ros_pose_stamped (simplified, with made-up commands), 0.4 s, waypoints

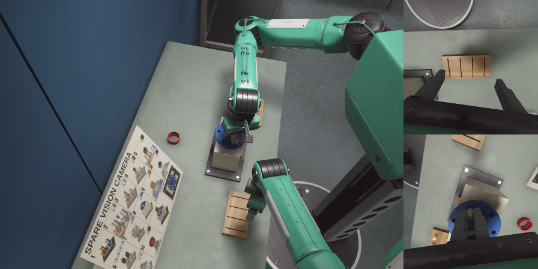R 448 -173 185, 0 0 -100, 100 9 0, 13. L 452 62 177, 1 0 -100, 60 80 0, 90. Base. Camera 724 383 1115, -14 -54 -83, -98 21 3
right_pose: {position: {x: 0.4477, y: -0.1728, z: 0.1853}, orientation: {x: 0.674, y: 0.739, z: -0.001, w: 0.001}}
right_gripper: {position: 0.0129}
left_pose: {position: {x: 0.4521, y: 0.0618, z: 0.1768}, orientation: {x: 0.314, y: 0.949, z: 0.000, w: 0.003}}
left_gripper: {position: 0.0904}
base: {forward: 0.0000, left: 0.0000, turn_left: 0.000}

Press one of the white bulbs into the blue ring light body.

right_pose: {position: {x: 0.4480, y: -0.1733, z: 0.1690}, orientation: {x: 0.674, y: 0.739, z: 0.003, w: -0.001}}
right_gripper: {position: 0.0004}
left_pose: {position: {x: 0.4520, y: 0.0616, z: 0.1769}, orientation: {x: 0.314, y: 0.949, z: 0.000, w: 0.003}}
